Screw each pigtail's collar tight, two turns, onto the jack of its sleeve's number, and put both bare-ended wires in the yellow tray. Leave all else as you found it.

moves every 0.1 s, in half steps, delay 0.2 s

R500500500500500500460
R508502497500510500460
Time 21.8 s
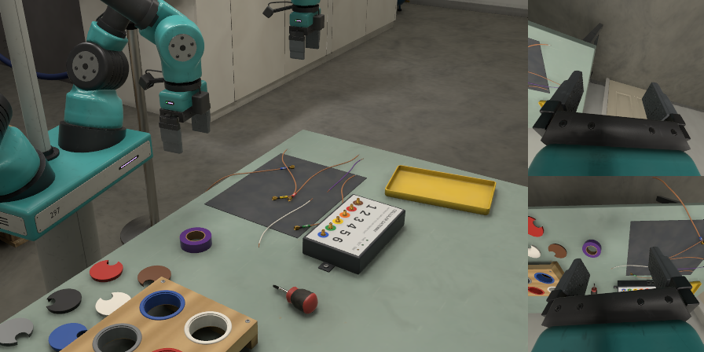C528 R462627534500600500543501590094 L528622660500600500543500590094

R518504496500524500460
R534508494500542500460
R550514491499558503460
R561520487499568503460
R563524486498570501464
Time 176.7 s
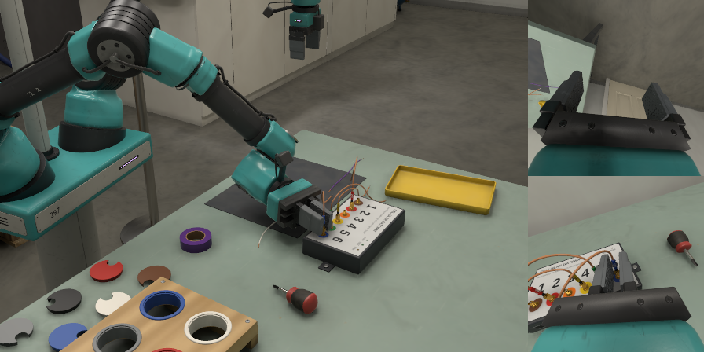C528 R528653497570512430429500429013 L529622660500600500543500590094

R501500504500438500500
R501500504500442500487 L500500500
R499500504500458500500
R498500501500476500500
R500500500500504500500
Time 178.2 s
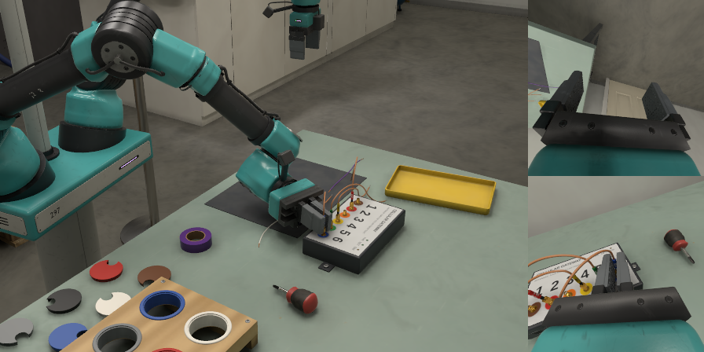C528 R528654496555511417417500444010 L528622660500600500543500590094

R506498498500444500500
R504500501500426500500
R501502504500426500500
R502500506500432500500
R501500504500436500500
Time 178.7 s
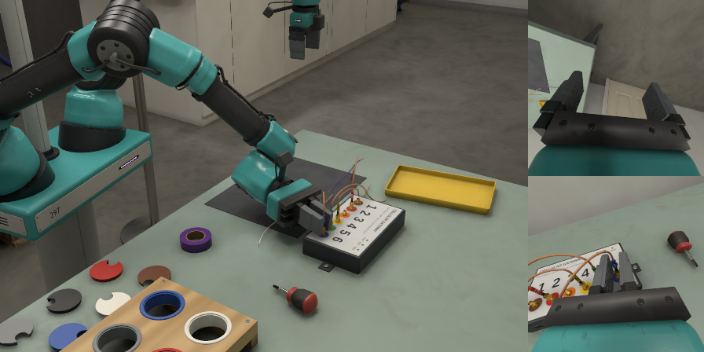C528 R528653497571512430430500429013 L528622660500600500543500590094

R501500504500438500500
R501500502500442500487
R499502504500458500500
R499502503500476500500
R500500500500506500500
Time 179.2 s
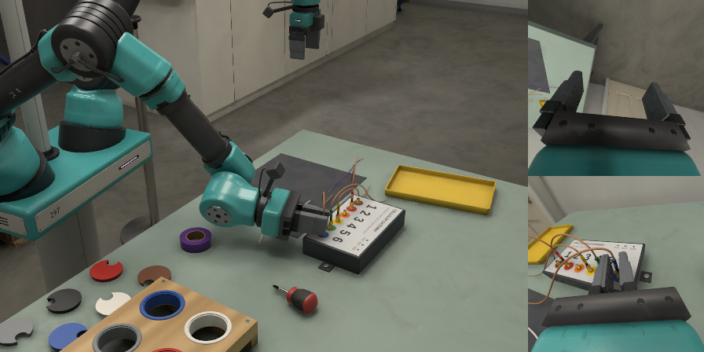C528 R529654498597512481481500402009 L528622660500600500543500590094

R499500498500536500500
R499500498500552500500
R499500498502558499500 L500500500
R497500497502562499500
R497500497502566499500
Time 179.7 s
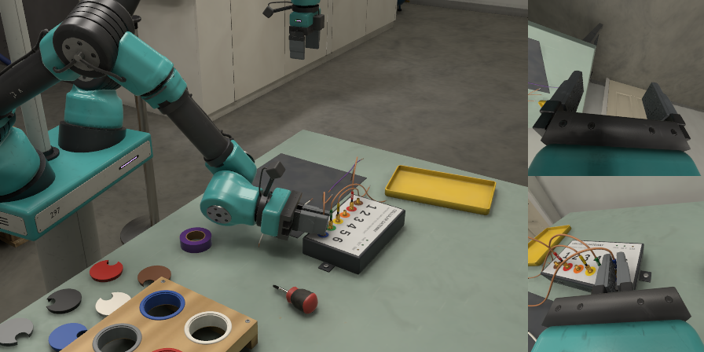C528 R529654498594512468468499405007 L528622660500600500543500590094

R497500497502574499500
R495502498502578499510
R494502502502558499506
R497502503502528499500
R503498501499486498500
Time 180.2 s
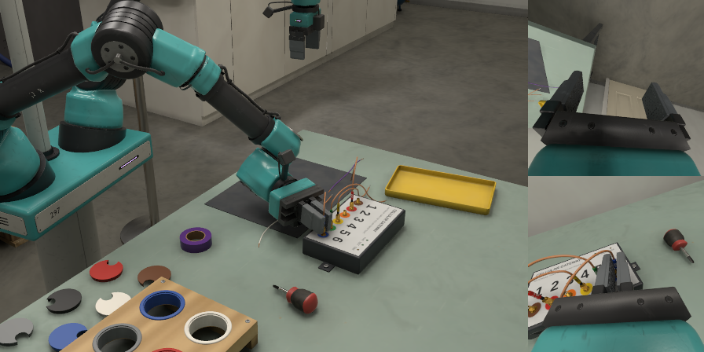C528 R528654496555512417417499445010 L528622660500600500543500590094

R506500498499446498500 L500500500
R504498501500426500500
R503500503500426500500
R502502506500432500500
R501502504500434500500
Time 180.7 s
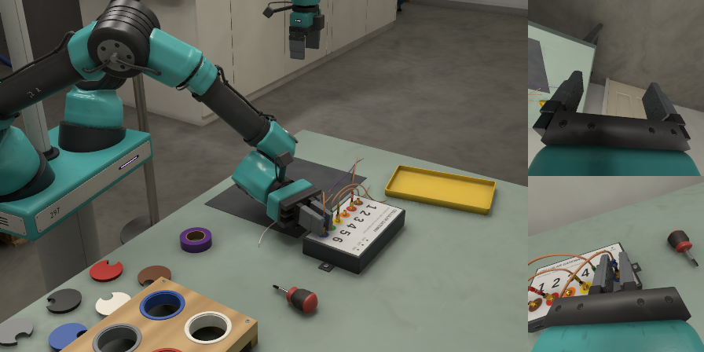C528 R528654496565512425425500434013 L528622660500600500543500590094

R501500504500436500500
R501500504500440500500 L500500500
R499500504500454500500
R498500501500476500500
hold
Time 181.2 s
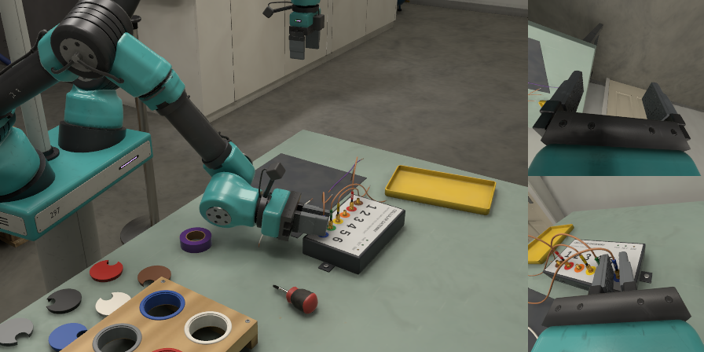C528 R529654498596512477476500403013 L528622660500600500543500590094

R500500500
hold
R500500500500512500487
R501500497500534500500
R501500497500552500500
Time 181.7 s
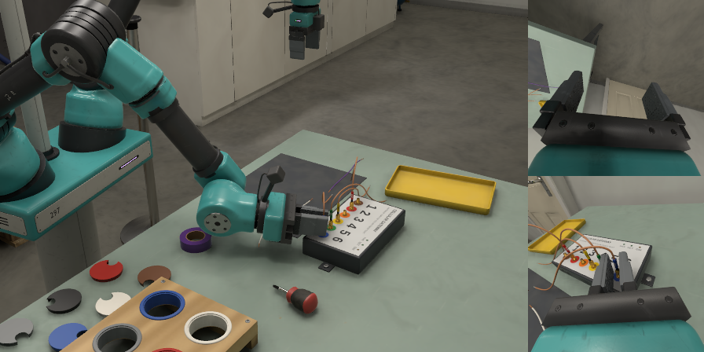C528 R529654498599512492492500400013 L528622660500600500543500590094

R499500498500558500500
R499500498501560497500 L500500500
R499500496501564497500
R497500497502572499500
R497500497502578499500
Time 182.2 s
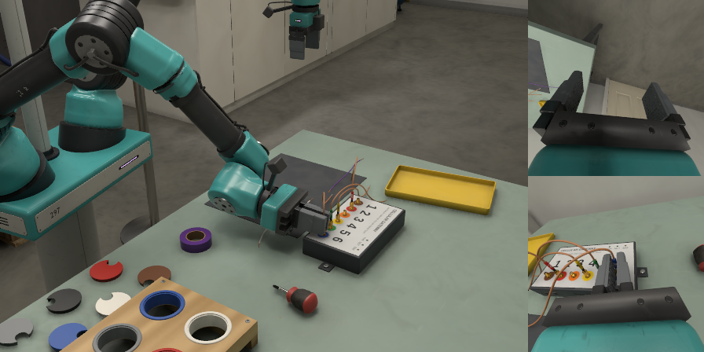C528 R529654497585512449449499414007 L528622660500600500543500590094

R496500499502564499510
R496502501502534499506
R501500502499494498500
R504500501499452498500 L500500500
R504498501500428500500
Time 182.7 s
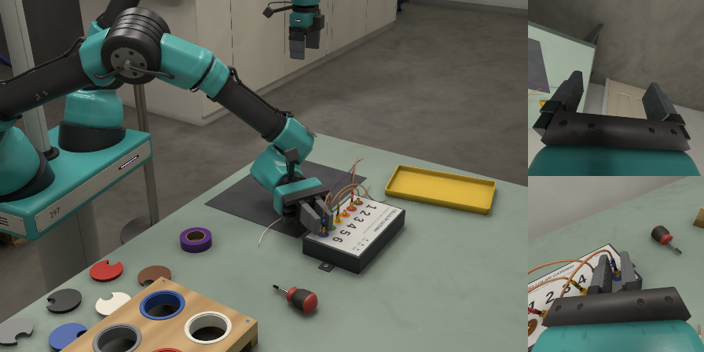C528 R528654496544513411410500456014 L528622660500600500543500590094

R503498503500424500500
R503500503500428500500 L500500500
R501502504500434500500
R501500504500438500500
R501500504500442500500 L500500500
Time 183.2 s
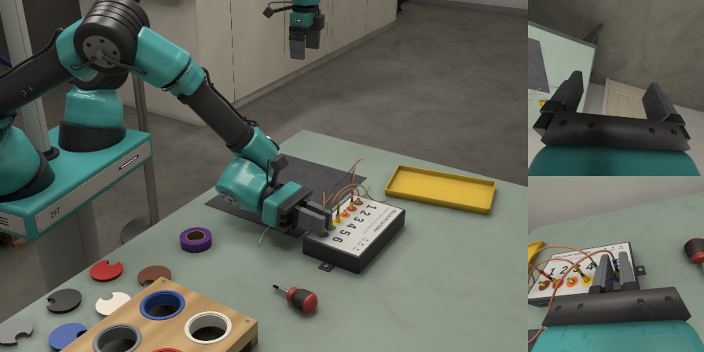C528 R529654497581512443443500418013 L529622660500600500543500590094

R499500504500452500487
R499502503500472500500
R500500500500500500500
R499500498500530500500
R499500498499550498500
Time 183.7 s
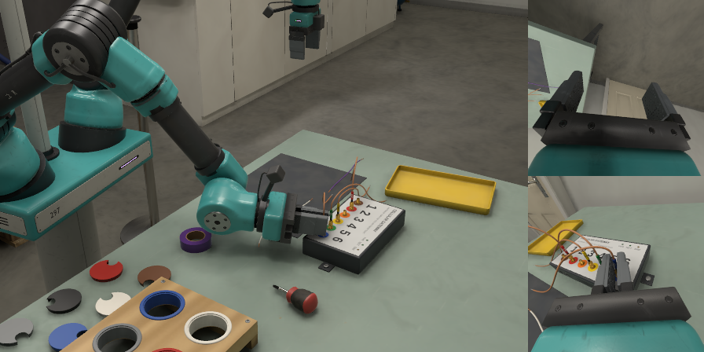C528 R529654498599512489489500401008 L528622660500600500543500590094

R499500498502558499500 L500500500
R499500498502562499500
R497500497502566499500
R497500497502570499500
R495500498501578497500
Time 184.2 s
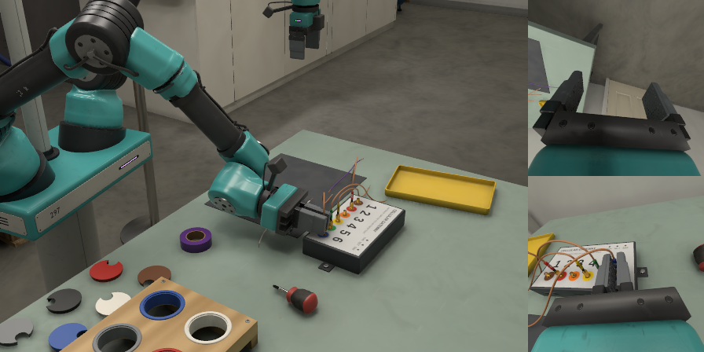C528 R529654497585512449449499414007 L528622660500600500543500590094

R496502499500566500510
R496502501502536499506
R498500501501496497500
R504498501499452498500
R504500501500428500500 L500500500
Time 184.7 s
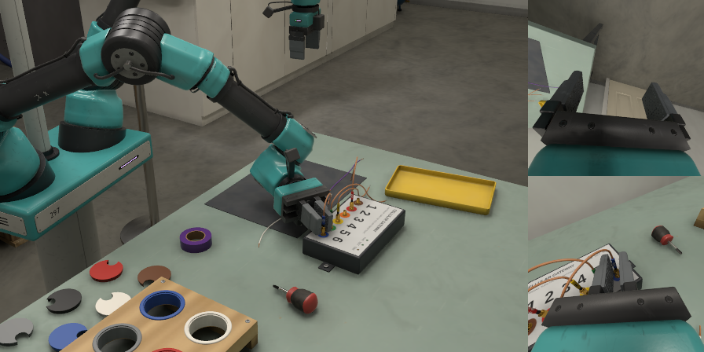C528 R528654496544512411410500456017 L528622660500600500543500590094

R504500505500426500500
R501500504500428500500
R501500504500434500500
R501500504500438500500
R501500504500442500500
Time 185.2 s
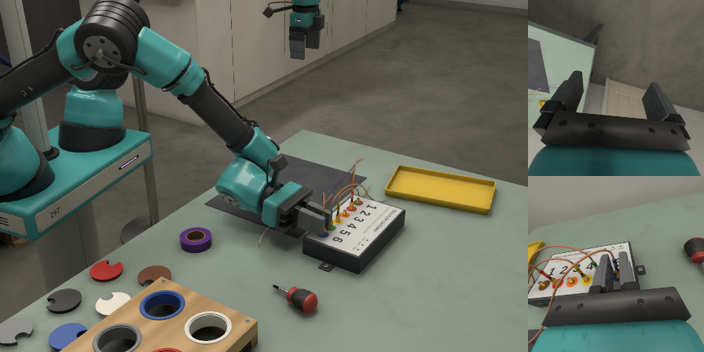C528 R529654497585512448448500415013 L529622660500600500543500590094

R501500502500454500487
R499500503500472500500
R500500500500498500500
R499500498499528498500
R499500498499550498500
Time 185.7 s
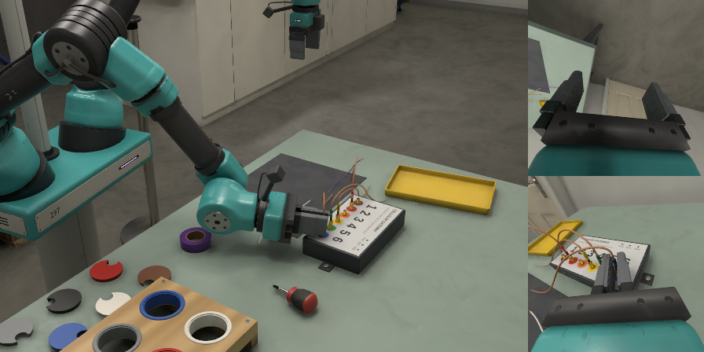C528 R529654498599512488488500401008 L528622660500600500543500590094

R499500498500560500500
R499500498502564499500 L500500500
R497500497502566499500
R497500497502570499500
R495500498501574497500
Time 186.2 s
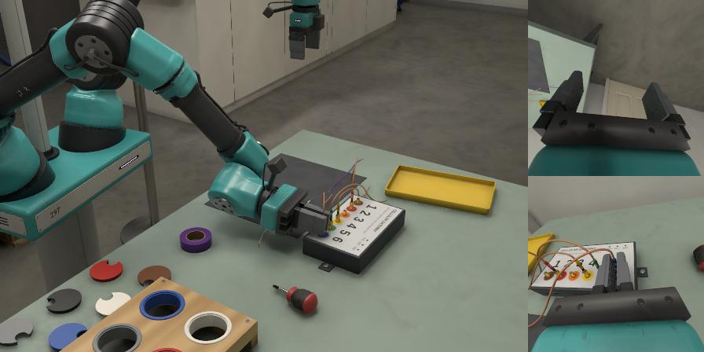C528 R529654497585512449449499414007 L528622660500600500543500590094

R496502499502570499500
R496502501502542499500
hold
R496502501
L500500500
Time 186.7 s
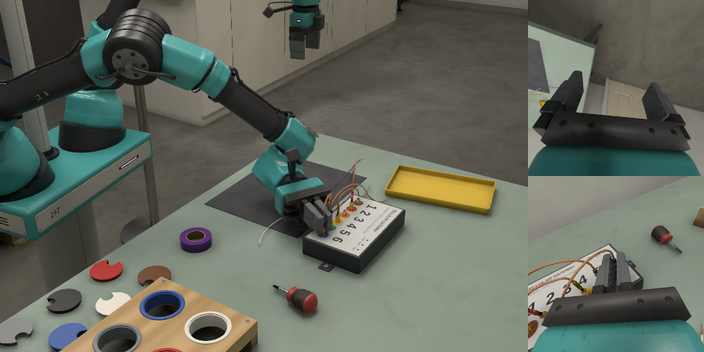C528 R528654496544512411410500456007 L529622660500600500543500590094

R498502501501492502510
R500500500500460500506
R503500501500432500500
R503498503500424500500
R504502505500428500500
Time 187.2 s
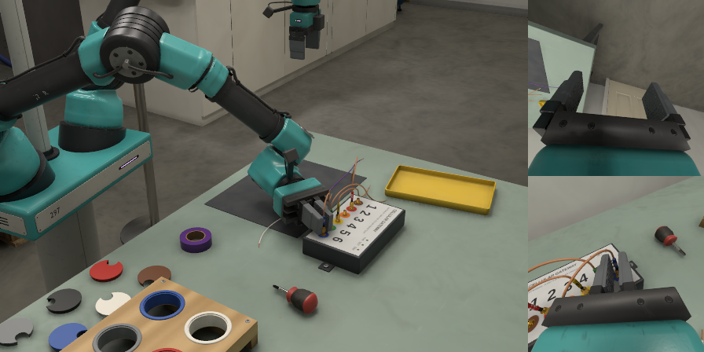C528 R528654497554512417416500445013 L529622660500600500543500590094

R501500504500434500500
R501500504500438500500
R501500504500440500500
R499500504500448500487
R498502501500466500500
